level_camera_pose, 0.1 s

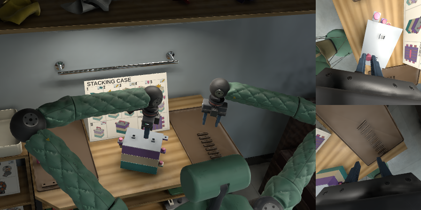R 391 1256 1420, 0 100 0, 99 0 -14, 49. L 92 1229 1282, -1 100 -1, 14 1 99, 15. Camera 1455, 7 64 77, 99 -11 0
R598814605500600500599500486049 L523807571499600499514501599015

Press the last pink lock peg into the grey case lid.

L535806578500600500514500599000
